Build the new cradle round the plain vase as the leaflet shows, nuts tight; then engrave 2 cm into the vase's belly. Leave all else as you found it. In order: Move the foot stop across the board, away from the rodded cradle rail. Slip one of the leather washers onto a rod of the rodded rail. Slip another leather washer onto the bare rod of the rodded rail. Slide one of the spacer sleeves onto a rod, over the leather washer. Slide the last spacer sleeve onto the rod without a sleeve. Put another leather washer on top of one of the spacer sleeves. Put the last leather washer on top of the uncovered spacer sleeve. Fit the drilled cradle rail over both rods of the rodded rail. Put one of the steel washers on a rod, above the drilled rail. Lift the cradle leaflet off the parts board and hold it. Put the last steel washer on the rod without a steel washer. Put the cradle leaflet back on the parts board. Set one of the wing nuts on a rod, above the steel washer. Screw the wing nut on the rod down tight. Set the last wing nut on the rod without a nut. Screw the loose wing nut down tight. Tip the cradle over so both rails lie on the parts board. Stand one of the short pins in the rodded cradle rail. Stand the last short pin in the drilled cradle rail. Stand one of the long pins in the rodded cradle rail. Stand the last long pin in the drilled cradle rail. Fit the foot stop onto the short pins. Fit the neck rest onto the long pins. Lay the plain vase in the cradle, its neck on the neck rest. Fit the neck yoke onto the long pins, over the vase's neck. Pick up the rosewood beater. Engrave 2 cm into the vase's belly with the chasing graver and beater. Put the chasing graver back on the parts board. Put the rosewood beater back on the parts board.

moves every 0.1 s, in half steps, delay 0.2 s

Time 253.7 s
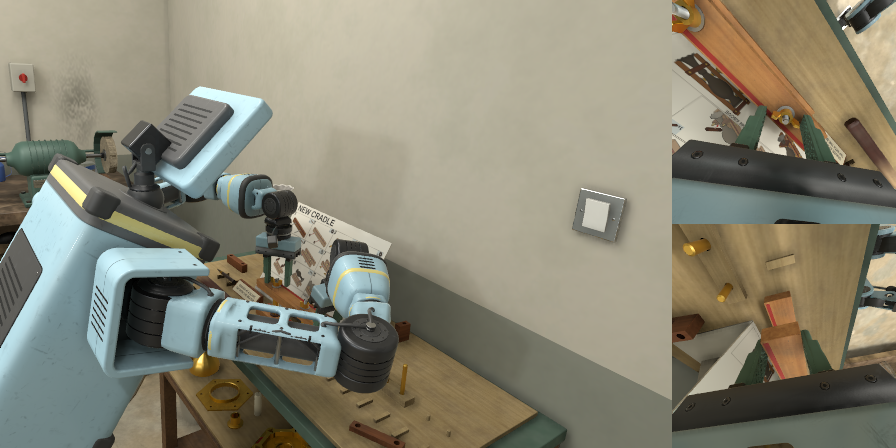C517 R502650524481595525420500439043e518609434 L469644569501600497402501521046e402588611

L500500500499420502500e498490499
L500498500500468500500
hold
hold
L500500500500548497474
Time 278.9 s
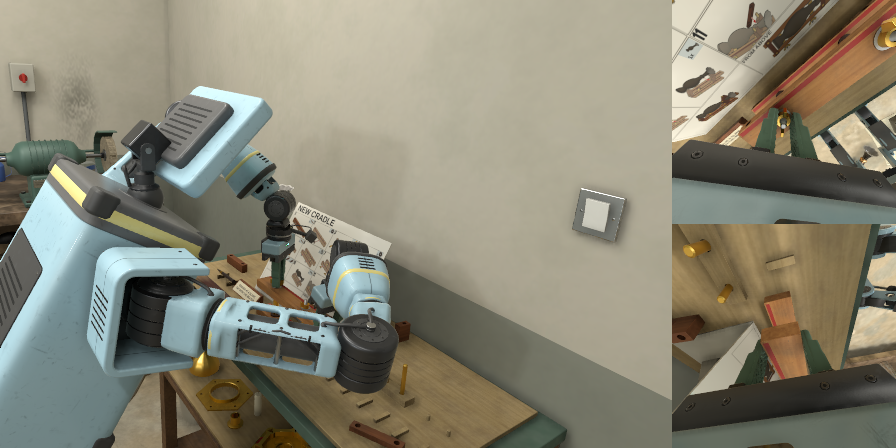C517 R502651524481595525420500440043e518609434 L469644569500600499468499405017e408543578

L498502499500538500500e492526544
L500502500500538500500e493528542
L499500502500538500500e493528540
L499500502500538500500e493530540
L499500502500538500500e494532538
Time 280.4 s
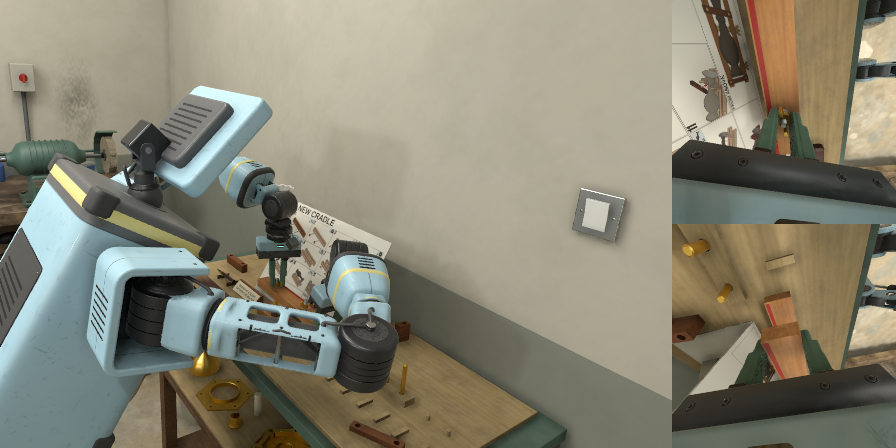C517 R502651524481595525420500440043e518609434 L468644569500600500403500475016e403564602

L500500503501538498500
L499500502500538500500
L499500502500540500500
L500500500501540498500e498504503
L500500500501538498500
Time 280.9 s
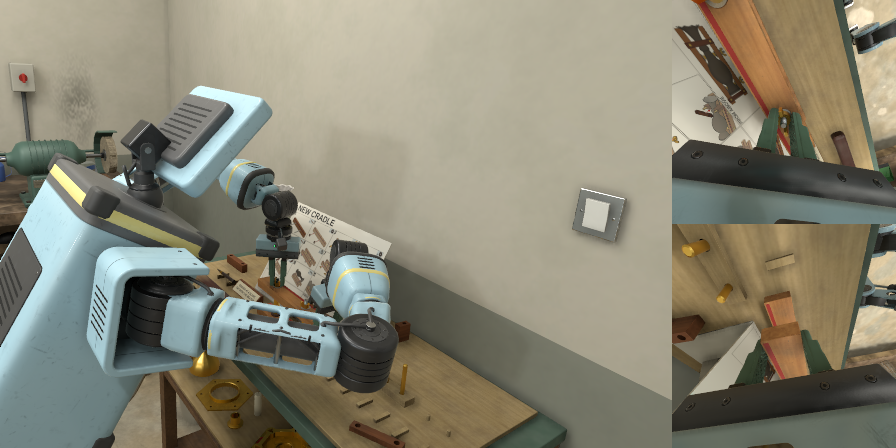C517 R502651524482595525420500440043e518609434 L468644569500600500400500509016e403567604

L502500501500538500500
L502500501500540500500
L500500500501540498500
L500500500501538498500e499502502
L500500500501538498500
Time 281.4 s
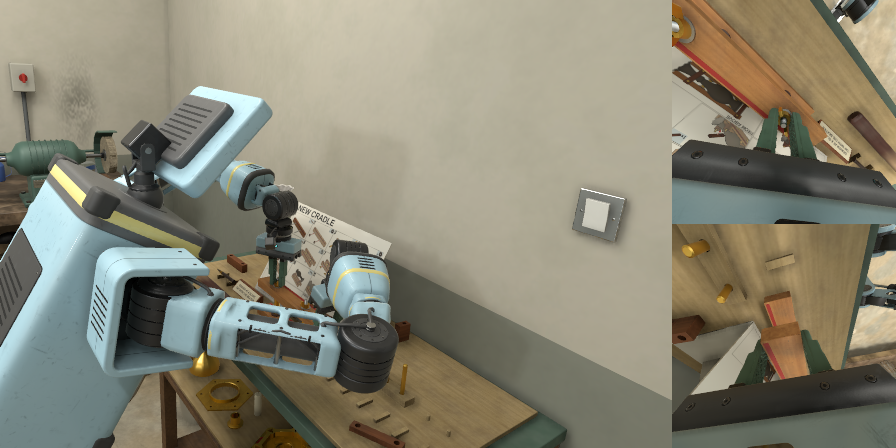C517 R502651524481595525419500441043e518609434 L468644569499600499410500543016e403570605

L500500500500540500500
L500500500500540500500
L500500500500538497500
L500500500500538497500e499502502
L500500500500540500500
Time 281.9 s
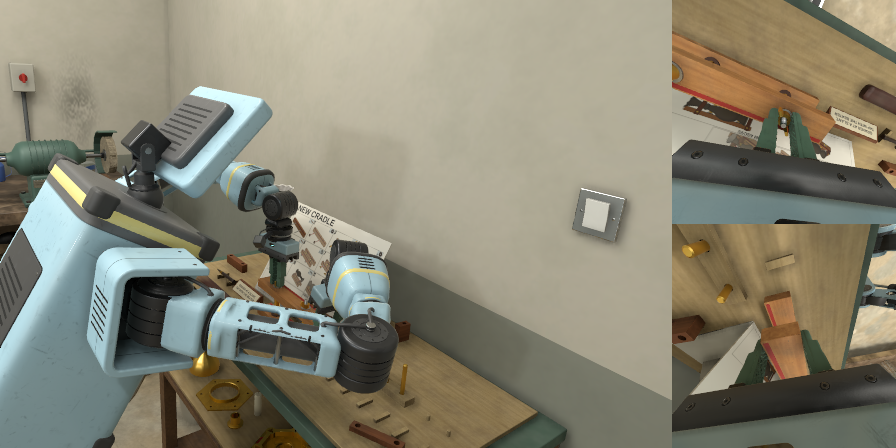C517 R502651524482595525419500441043e518609434 L468644569499600500430499571016e403572606

L501500498500540500500
L501500498501540498500
L501500498500540497500
L501500498498540499500
L501500498498540499500
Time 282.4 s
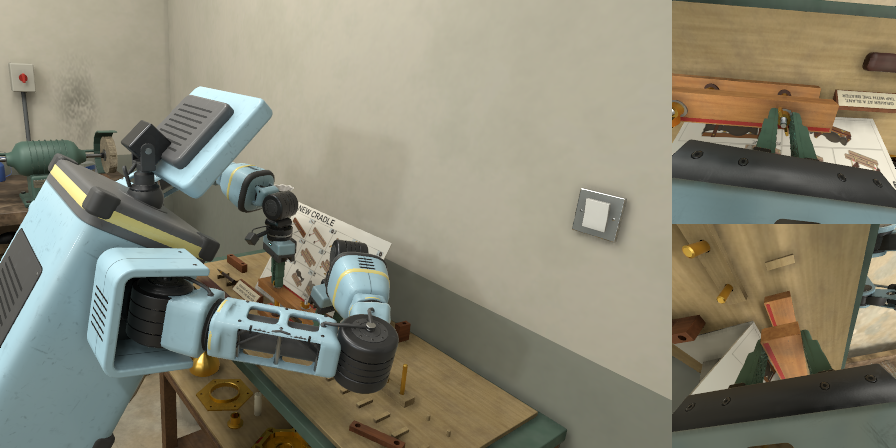C517 R502651524482595525419500441043e518609434 L468644569499600500458499591016e403573607

L501500498498540499500e499502502
L500500497498540499500
L500500497500540497500
L498500499498540499500
L498500499498544499500
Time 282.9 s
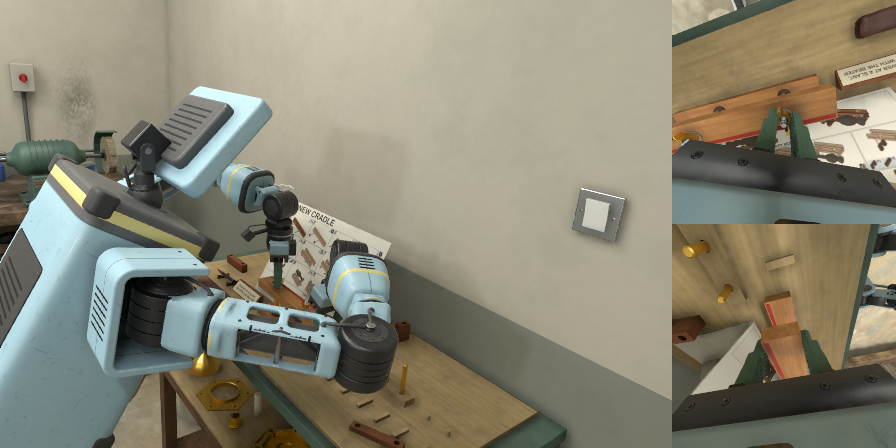C517 R502651524482595525419500441043e518609434 L468644569499600500491499600017e403574607

L498500499498546499500
L498500499500548500500e499502502
L500500500500546500500
L501500498500544497500
L502500497498544499500
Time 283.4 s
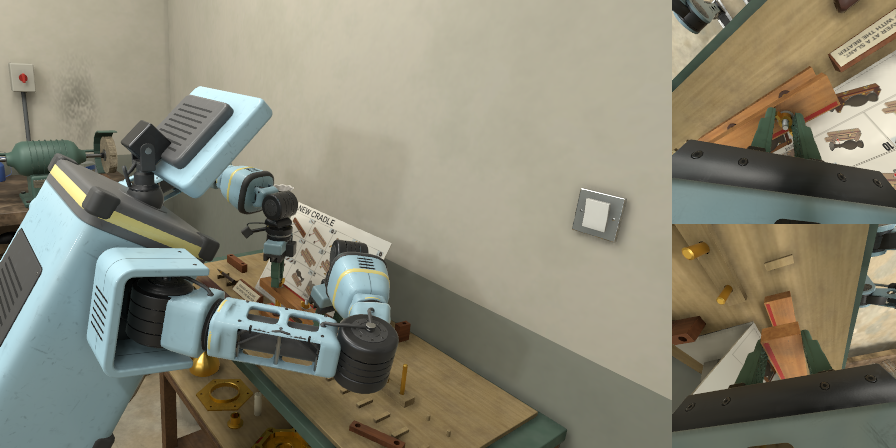C517 R502650524482595525419500442043e518609433 L468644569499600500524500597024e403576608

L502500497498542499500
L505500496497538498500
L505500494497526498500
hold
hold
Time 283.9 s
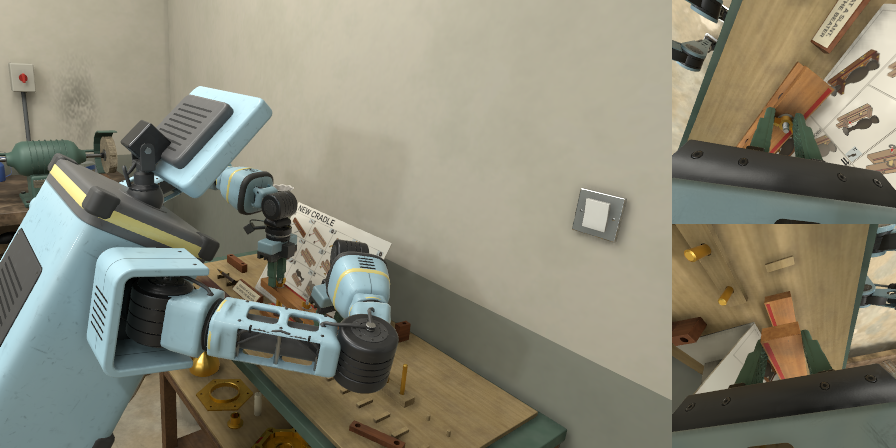C517 R502650524482595525419500442043e518609433 L468644570499600501557499582025e403578609

hold
R495500504500496500519 L505500494496502499521
hold
R496500502
hold
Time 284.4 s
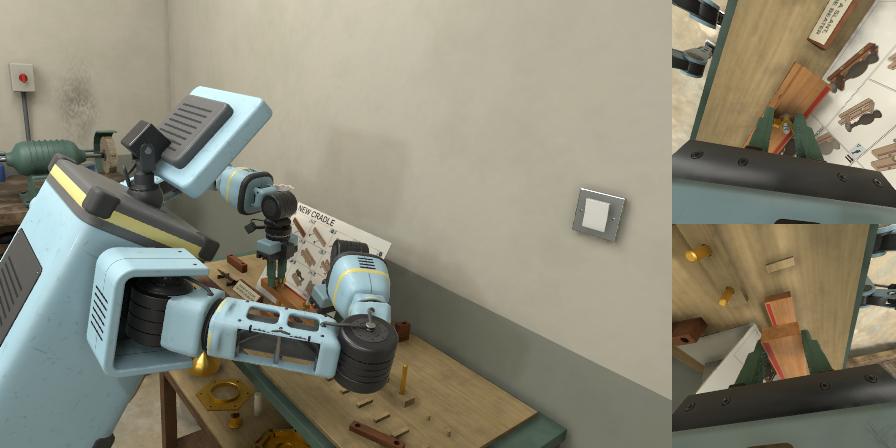C517 R502650524482595524419500442045e518609433 L468644570499600501560500580034e403578609

hold
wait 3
R501502498
L501500498
hold
hold
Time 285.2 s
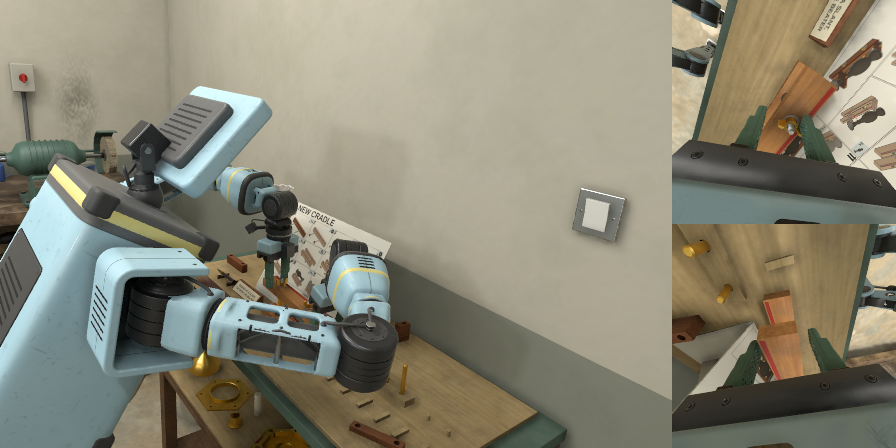C517 R502650524482595524420500440062e518609434 L468644569499600500561500580046e403579609

L498496503
L494490508e490488503
L496474509
L497462508
L498464503
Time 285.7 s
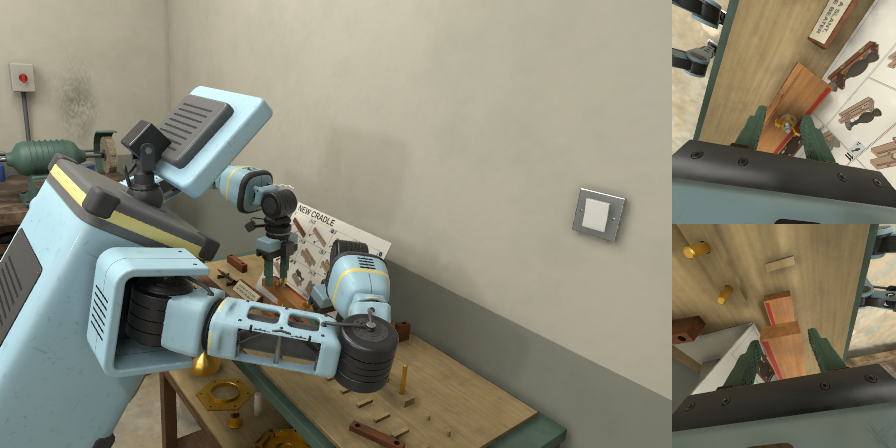C517 R502651524482595524420500440062e518609434 L467643570499600500561501580046e402578609

L499472502
L499486502
hold
hold
hold
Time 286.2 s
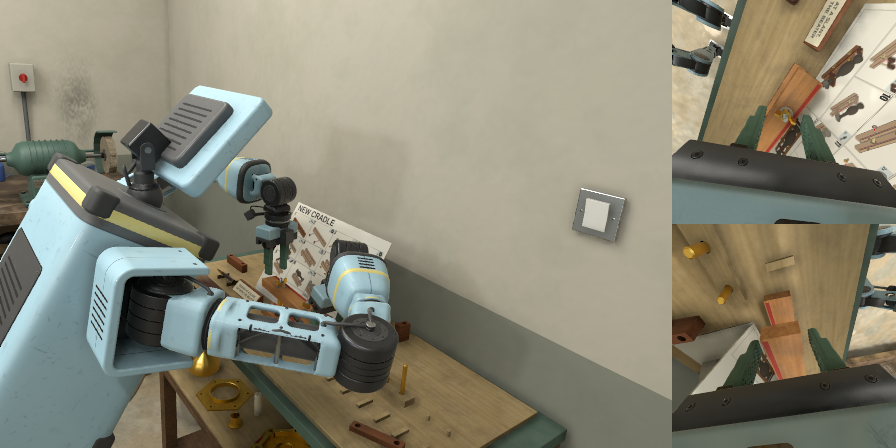C517 R502651524482595524420500440062e518609434 L467636571500600500560500580046e400574609

hold
L501500498
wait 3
R500474500500502500500 L498502503497492500500
R501452498499508502500 L494504508496484502500
R502458497497518508500 L492504514493476502500
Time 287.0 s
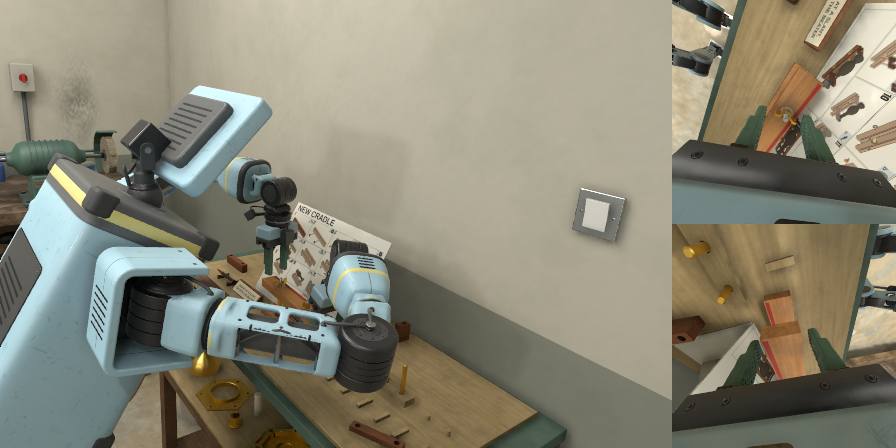C517 R502650524482595524420499440062e518609434 L467636571499600500560501580046e400574609

R505478494494528511500 L491504516490470503500
R506490492492534511500 L492504517489468502500e478502513
R506492492492536511500 L492502517489468502500
R506494492492536511500 L491502518489466502500
R506496492493534510500 L491504516489466502500
